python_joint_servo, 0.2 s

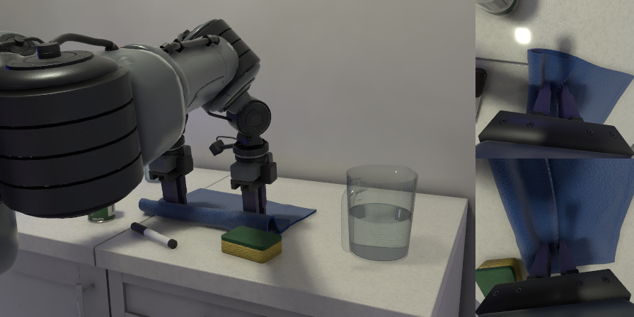R joints 98 -6 -132 33 -64 35 -131, 689 -94 25, 12 -1 -99, 99 -3 12, 20. L joints 95 -5 -126 30 -68 29 40, 692 98 22, 13 0 -99, 99 -4 13, 20. Torso joints 351. Base. Camera -253 -539 398, 86 44 -24, 45 -89 -2
right.servo_j([1.702, -0.111, -2.308, 0.584, -1.125, 0.604, -2.284])
right.gripper.move(0.020)
left.servo_j([1.666, -0.093, -2.195, 0.532, -1.188, 0.507, 0.700])
left.gripper.move(0.020)
torso.move(0.351)
base.move(0.000, 0.000, 0.000)

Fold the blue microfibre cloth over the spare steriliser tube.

right.servo_j([1.719, -0.120, -2.312, 0.560, -1.148, 0.631, -2.297])
left.servo_j([1.687, -0.112, -2.225, 0.499, -1.202, 0.558, 0.678])
